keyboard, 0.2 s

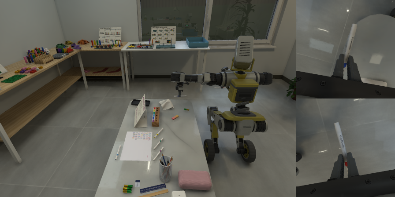R 816 867 1774, 0 100 0, 5 0 100, 10. L 304 867 1603, 0 100 0, 0 0 -100, 10. Base. Camera 919, -2 49 87, 100 4 0

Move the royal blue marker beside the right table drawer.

R> x10 L> d40 r5 w12 q5 x10
